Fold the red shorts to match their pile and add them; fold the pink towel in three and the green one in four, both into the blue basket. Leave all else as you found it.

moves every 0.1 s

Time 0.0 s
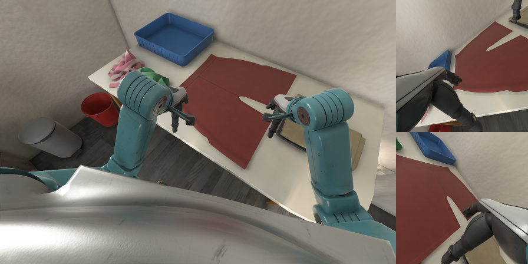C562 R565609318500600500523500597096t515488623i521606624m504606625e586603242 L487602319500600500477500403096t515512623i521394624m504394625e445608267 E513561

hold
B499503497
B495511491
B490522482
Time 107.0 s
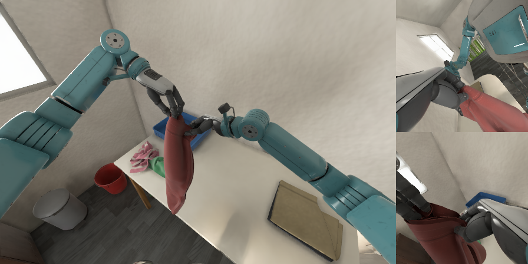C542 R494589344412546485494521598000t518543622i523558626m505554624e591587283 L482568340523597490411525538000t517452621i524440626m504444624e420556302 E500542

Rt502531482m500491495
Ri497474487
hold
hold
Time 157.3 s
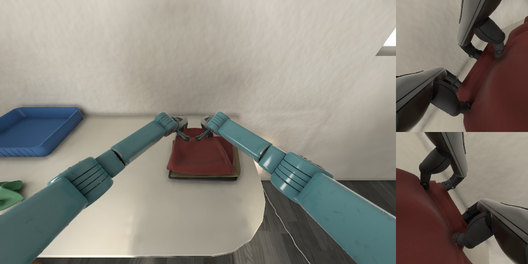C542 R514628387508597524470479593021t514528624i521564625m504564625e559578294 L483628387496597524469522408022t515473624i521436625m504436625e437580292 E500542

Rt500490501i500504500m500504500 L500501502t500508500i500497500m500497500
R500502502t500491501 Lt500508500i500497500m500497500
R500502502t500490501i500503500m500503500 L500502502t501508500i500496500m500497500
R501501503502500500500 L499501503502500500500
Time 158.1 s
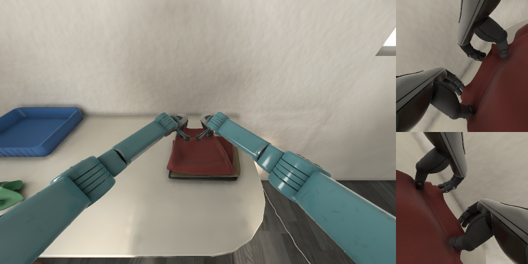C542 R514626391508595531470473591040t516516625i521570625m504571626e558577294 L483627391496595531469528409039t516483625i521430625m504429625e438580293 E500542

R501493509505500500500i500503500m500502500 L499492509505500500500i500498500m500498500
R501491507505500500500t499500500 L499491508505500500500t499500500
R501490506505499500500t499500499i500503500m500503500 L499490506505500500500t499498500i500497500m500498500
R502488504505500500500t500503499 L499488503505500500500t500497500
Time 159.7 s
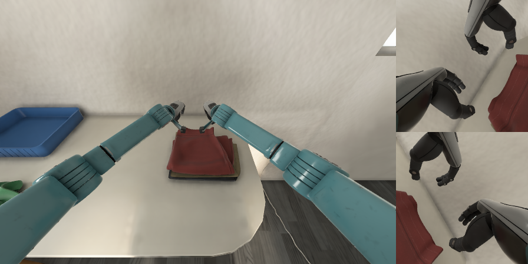C542 R517609394508588547469457585046t515516624i521577625m504577626e567576294 L479609395496588547469544416046t519482625i521420625m504422626e431579293 E500542

Rt500501500 Lt549461485i503459491m500466501
Lt547442468i505444476m500444491
Lt518435456i505456474m500446482
Lt489447461i503479484m501459475
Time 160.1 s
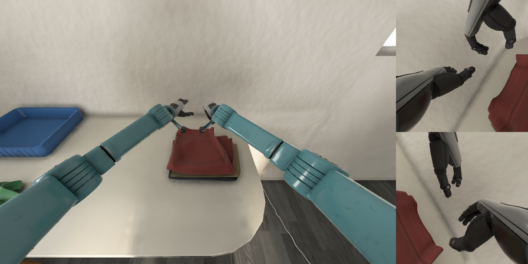C542 R517609394508588547469457585045t515517624i521577625m504577626e567576294 L479609395496588547469544416040t572416588i526362603m504361615e431579292 E500542

Lt486472479i501492492
Lt493490492i500496496
Lt495496498
Rt505502501i500504500m500501500 Lt496498500m500499499
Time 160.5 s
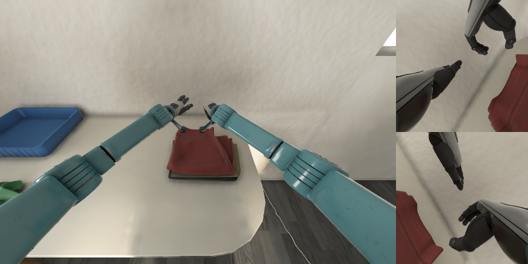C542 R517609394508588547469457585045t515517624i521577625m504577626e567576294 L479609395496588547469544416030t558397574i527357597m505347602e431579292 E500542

Rt529517498i501519499m500512502
Rt549538486i503541491m500534501
Rt547557468i505556476m500556491
Rt519565456i505544474m500554482
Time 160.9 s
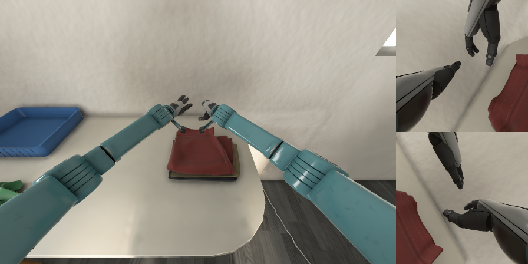C542 R517609394508588547469457585049t571562604i525628611m504624624e567576294 L479609395496588547469544416030t556396575i527357597m505346602e431579292 E500542

Rt491552463i503523483m500541475
Rt485530478i501509491m500519484
Rt490511492m500509491
Rt494503499i500502497
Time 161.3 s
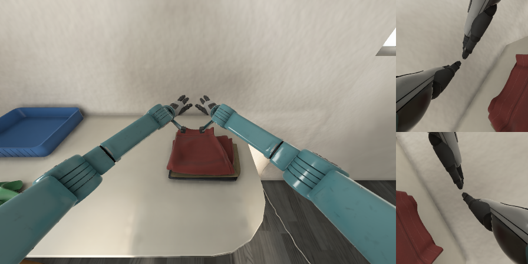C542 R517609394508588547469457585030t559603574i526641600m504653602e567576294 L479609395496588547469544416030t556396575i527357597m505346602e431579292 E500542

R503500490500500501500t496502500i500502497 L499500489500500499500
R510501470499500502500 L498501470499500498500
R515502456498500503500 L496503456498499497500
R516503452498500504500 L497503453498499497500
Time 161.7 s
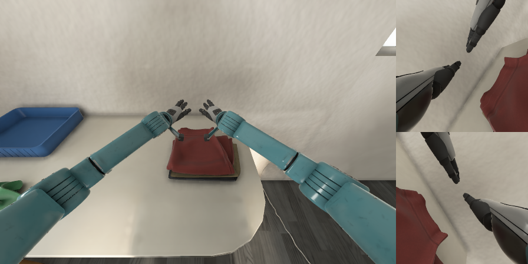C542 R521609381505589546471457586029t556604574i526641600m504654602e577582289 L479610381499589546471544415030t556396575i527357597m505346602e423584287 E500542

R515505455498500504500t501500500e537515478 L497505455498500497500e474516479
R514507457497500504500e533512479 L497507456497500497500e476513479
R513508458497500504500t499500500e529511478 L497509458497499497500e480513479
R512510460497501503500t497501500e525511477 L497509460497499497500
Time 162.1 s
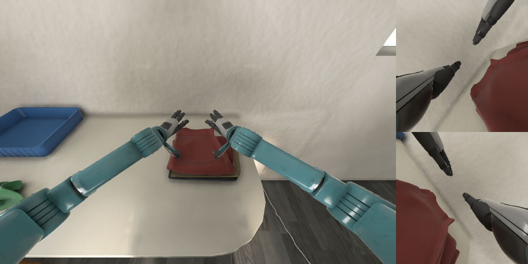C542 R527612363500590543473458587029t557603574i526641600m504654602e591588280 L477612363503590543474542413030t556396575i527357597m505346602e413591278 E500542

R510511462497501503500e522510478 L498511462497500498500
R508511464497500504500t499500500e520509477 L498512464498500498500
R508512466498500504500e518508477 L499513465498499497500
R507513467498500503500 L499512467497499497500
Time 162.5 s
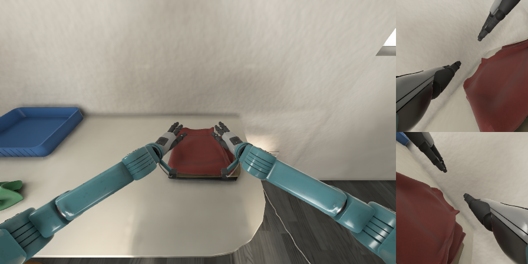C542 R530617348495591541476459588029t555604574i526641600m504654602e600592270 L477617348506591541476541412030t556396575i527357597m505346602e407595269 E500542

R505514469497500503500t501500500 L499513469497500497500
R503514471497500504500 L499514471498500497500
R502517472 L499518472498500498500
R500522471 L500522471
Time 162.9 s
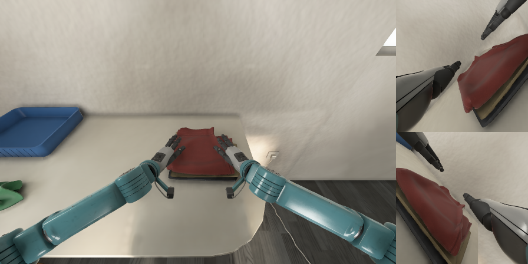C542 R531623335491592538478461589029t556604574i526641600m504654602e605595260 L476624335509592538477539411030t556396575i527357597m505346602e403599260 E500542

R500526474 L500525474
R500527479e502508482 L500527479e497507480
R500525486e501506487 L500525487e499505486
R500521494e499505492 L500521494e501504491
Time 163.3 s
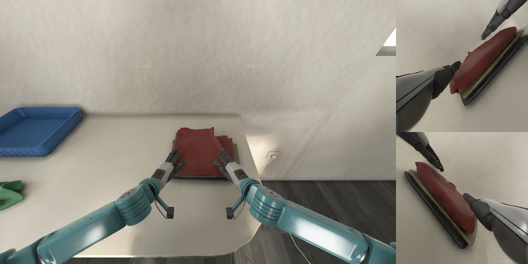C542 R531634327491592538478461589029t556604574i526641600m504654602e606599252 L476634328509592538477539411030t556396575i527357597m505346602e402602251 E500542

R500518498 L500518498e502504494
R500516499 L500516499e503504495
R499515499 L500515499e503503495
R500514500 L500514500e503503496
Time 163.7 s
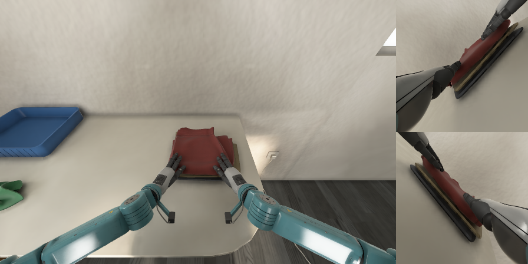C542 R531641327491592538477461589029t556604574i526641600m504654602e605601250 L476641327509592538477539411030t556396575i527357597m505346602e403604249 E500542

R500512500 L500513500e503503497
R500511500 L500511499e502503497
R500508500 L500508500e502502498
R501506500i501503496 L500506500e501501499
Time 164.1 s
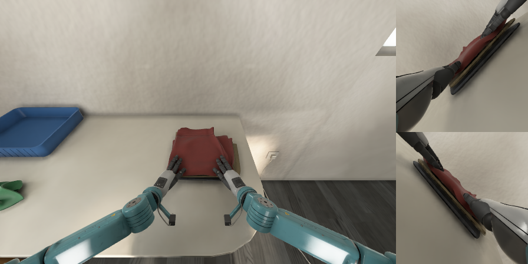C542 R531644327491592539478460589030t556604574i526643598m504654601e604602249 L476645327509592538477539411031t556396574i526356596m505345601e404605248 E500542

R500505500i501503496m501499500 Le501500500
L500504500t499500500m500502502
Rt501500500i501502496m501499500 Li501502502
Ri501502495 Lm499503503
Rt501499500i501502495
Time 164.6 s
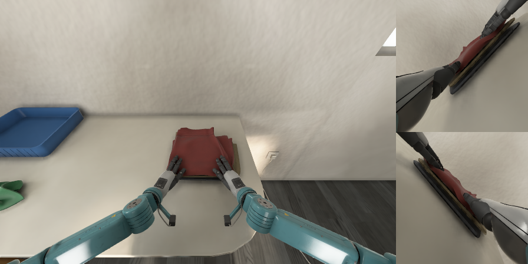C542 R531645327491592539478460589031t556604574i527645596m505655600e604602249 L476645327510592539477540411031t555396574i526356596m504345600e404605247 E500542

Rt501499501i501502495m500498502 Lm500503504
Rt500499501i501502495m500498503 Li501502503m500503504
Ri501503494
Ri501503493m500497504 Li501503503
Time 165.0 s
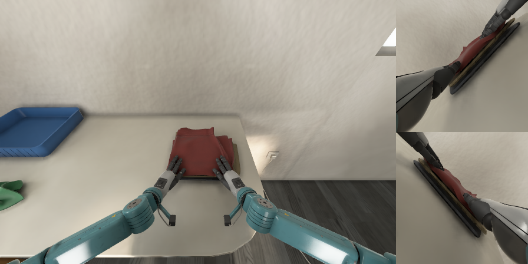C542 R531645327491592539478460589032t556604574i527646594m504655600e604602249 L476645327510592539477540411031t555396574i527356596m504346601e404605247 E500542

Ri501503492 Lm500504504
Ri500503492
Ri499498502 Lm500504504
R500501500i499495508m500496504 L500502500
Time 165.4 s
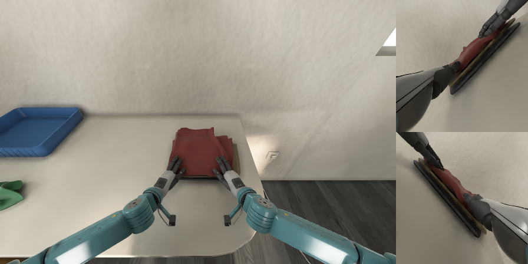C542 R531645327491592539478460589033t556604574i528649588m504655600e604602249 L476645327510592539477540411030t555396574i527356596m504346601e404605247 E500542

R500495500i499493510 L500496500
R501489501i500497505m500496504 L500490501i501503503
R501484501499500500500t499500501 L499484501m500503504
R500481501t500501500m501499501 L500480501i500500501m500501502
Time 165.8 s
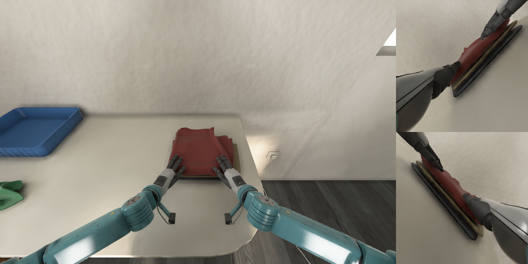C542 R531641327491592538478461589029t556603575i527644597m504651604e605601250 L476641327509592538477539411027t555396574i527359599m504349605e403604248 E500542

R500479501m500502498 L500479501i499498498m500498499
R500478501m500503498 L500479500499499500500m500497497
R500476500497502499500t501500500m500502498 L500477500498498500500e498494512
R499475499495503499500t499500500 L500475499495497501500i500499499m500498497
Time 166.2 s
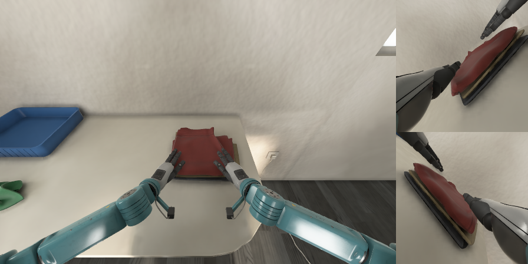C542 R531632327492593537479462590030t556604574i527644597m504653602e606599253 L476632327509593537479538410029t555396574i527357597m504348604e402603252 E500542

R499474498494504499500t499500500e498493517 L500473498494497501500m500498497
R500472496493504499500t500501500 L501472496493497501500m500498498
R500470494493503498500t499501500 L501471494493497502500m500498497
R499469493493503498500 L501469493493496502500m500498498
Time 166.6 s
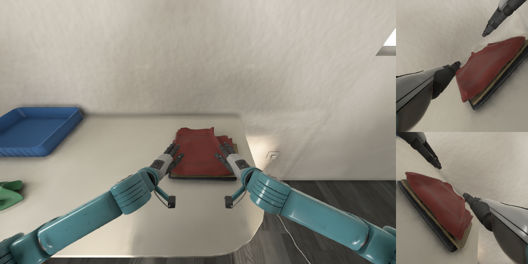C542 R531620325495596528483471594030t556604574i527644597m504653602e604596260 L476620326506596528482529406030t555396574i527356597m504347603e405600259 E500542

R499468492493504499500 L501467492494496502500m500499498
R500469492494503499500t501500500 L500468492494497501500m500501500
R500480495496502499500 L500480494496498501500m500501500
L500493498
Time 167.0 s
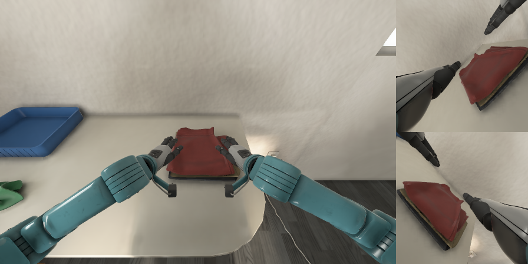C542 R531608322497598521486479597030t557604574i527644597m504653602e601594267 L476608322503598521486521403030t555396574i527356597m504347602e409599266 E500542

hold
Rt498501500
R500500500
Lt504502501i500502502m500500501
Rt501500500 Lt519519512i498510511m500506507
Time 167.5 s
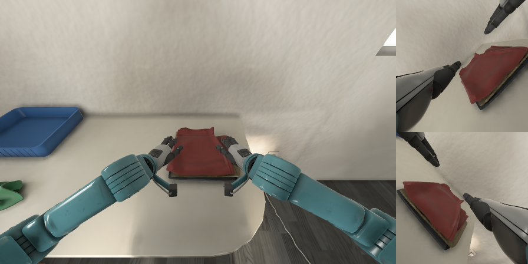C542 R531608322497598520487479597030t555604574i527644597m504653602e600594267 L476608322502598521486521403030t558398575i527358598m504347602e410599266 E500542

Lt522548530i497518517m500518515
Lt499575544i495531523m500533520
Rt499500500 Lt456589539i496524516m500535516
Lt445571521i498519510m500524509
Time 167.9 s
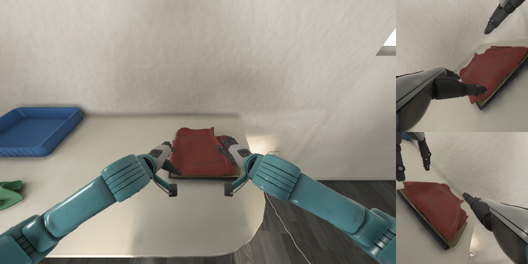C542 R531608322497598520487479597030t557603574i527644597m504653602e600594267 L476608322502598521486521403083t549483625i521387621m504384624e410599266 E500542

Rt499500500 Lt459542504m500515503
Lt482519497m500507500
Lt489507497
Rt502499501i499498502 Lt493503499
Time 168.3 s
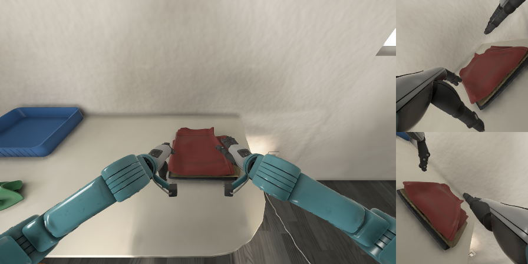C542 R531608322497598520487479597030t556603574i527644597m504653602e600594267 L476608322502598521486521403096t517511623i521394624m504394625e410599266 E500542

Rt518482511i498490510m500494506
Rt521453530i496480518m500482515
Rt500425544i496473521m500467520
Rt457410540i496474516m500465516
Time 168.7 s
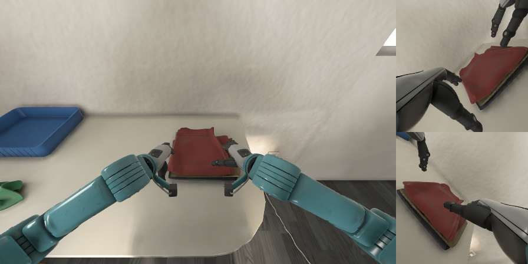C542 R531608322497598520487479597063t572547612i523620617m505627620e600594267 L476608322502598521486521403096t515512623i521394624m504394625e410599266 E500542

Rt441429522i498481510m500476509
Rt458457504m500486503
Rt483480497
Rt491492498
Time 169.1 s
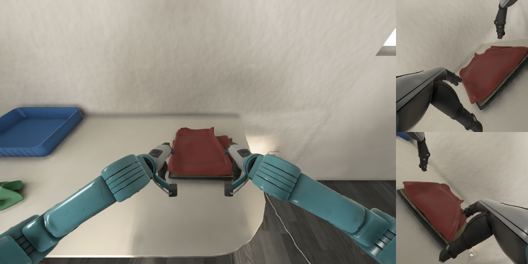C542 R531608322497598520487479597096t521489624i521606624m505607626e600594267 L476608322502598521486521403096t515512623i521394624m504394625e410599266 E500542

B500502500
B499506500
B498512500
B498519500
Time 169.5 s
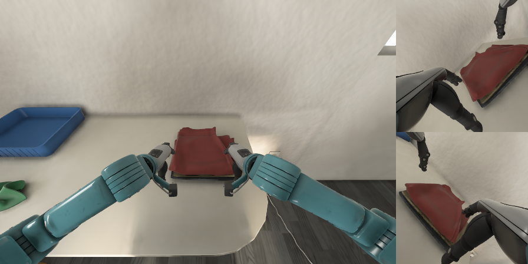C542 R531608322497598520487479597096t515488623i521606624m505607626e601594267 L476608322502598521486521403096t515512623i521394624m504394625e410599266 E500542

B497526500
B496532500
B496537501
B495542501
